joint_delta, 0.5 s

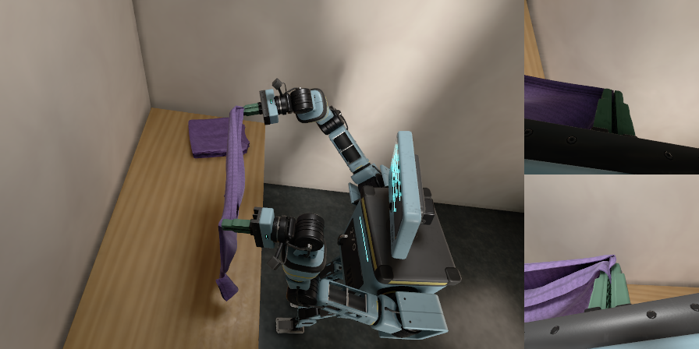R joints 127 48 -73 86 68 -65 -156, 595 -300 738, 95 14 -27, 18 -97 14, 3. L joints 97 -11 -6 85 -2 -99 91, 596 120 733, 95 -13 -28, 26 -12 96, 3. Torso joints 512. Base. Camera 606 474 1436, -11 -60 -80, -99 -3 16

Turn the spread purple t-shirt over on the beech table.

R499500500497500502497498 L501499499495499504501497 B619441501
